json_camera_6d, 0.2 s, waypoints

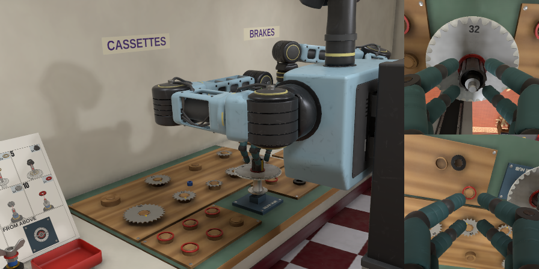R 261 -34 1294, 4 96 27, -52 25 -82, 12, tips 18 -14 131, 19 14 131, -19 14 131, -19 -14 131. L 160 68 1206, 4 96 27, 65 -23 73, 28, tips 19 22 131, 19 -22 131, -19 -22 131, -19 21 131. Base. Camera 530, -4 -96 -27
{"right": {"position": [0.261, -0.034, 1.294], "rotation": [0.852, 0.106, -0.512, -0.522, 0.249, -0.816], "gripper": 0.012, "thumb": [0.018, -0.014, 0.131], "index": [0.019, 0.014, 0.131], "middle": [-0.019, 0.014, 0.131], "ring": [-0.019, -0.014, 0.131]}, "left": {"position": [0.160, 0.068, 1.206], "rotation": [-0.759, -0.146, 0.634, 0.650, -0.226, 0.726], "gripper": 0.028, "thumb": [0.019, 0.022, 0.131], "index": [0.019, -0.022, 0.131], "middle": [-0.019, -0.022, 0.131], "ring": [-0.019, 0.021, 0.131]}, "base": [0.000, 0.000, 0.000]}

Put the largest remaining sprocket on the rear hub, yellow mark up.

{"right": {"position": [0.255, -0.035, 1.291], "rotation": [0.852, 0.103, -0.513, -0.522, 0.245, -0.817], "gripper": 0.009, "thumb": [0.018, -0.012, 0.131], "index": [0.019, 0.011, 0.130], "middle": [-0.019, 0.010, 0.130], "ring": [-0.019, -0.011, 0.130]}, "left": {"position": [0.137, 0.035, 1.189], "rotation": [-0.759, -0.144, 0.635, 0.650, -0.221, 0.727], "gripper": 0.019, "thumb": [0.019, 0.017, 0.131], "index": [0.019, -0.017, 0.131], "middle": [-0.019, -0.017, 0.131], "ring": [-0.019, 0.017, 0.131]}, "base": [0.000, 0.000, 0.000]}
